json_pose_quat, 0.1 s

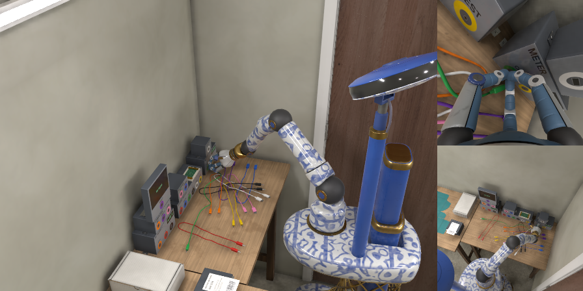R 630 -349 876, 79 -13 -60, 13 -93 36, 0, tips 0 -10 145, 2 0 143, -8 4 145. Base. Camera 140 1453 2189, 20 -82 -54, -98 -21 -4
{"arm": {"position": [0.630, -0.349, 0.876], "rotation": [0.136, 0.885, 0.136, 0.424], "gripper": 0.000, "thumb": [0.000, -0.010, 0.145], "index": [0.002, 0.000, 0.143], "middle": [-0.008, 0.004, 0.145]}, "base": [0.000, 0.000, 0.000]}

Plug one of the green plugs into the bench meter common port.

{"arm": {"gripper": 0.001, "thumb": [0.000, -0.010, 0.146], "index": [0.004, 0.003, 0.146], "middle": [-0.009, 0.005, 0.147]}}
